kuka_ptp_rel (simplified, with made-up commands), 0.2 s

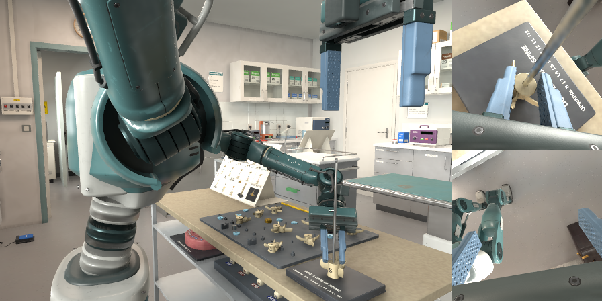R joints 29 122 2 118 -49 104 -155, 257 -384 1255, 0 0 -100, 0 -100 0, 110. L joints 76 10 -99 63 -50 62 -86, 450 -88 915, -38 -60 -71, -84 54 0, 25. Torso joints 452. Base. Camera -1 -672 1233, 31 95 -10, 95 -31 -1

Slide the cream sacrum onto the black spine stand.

R: PTP_REL {A1 0.15, A2 -0.01, A3 -0.05, A4 0.05, A5 0.02, A6 0.05, A7 0.03}
L: PTP_REL {A1 -0.02, A2 0.06, A3 0.03, A4 0.09, A5 0.03, A6 -0.02, A7 -0.03}
L: GRIP(40.3)
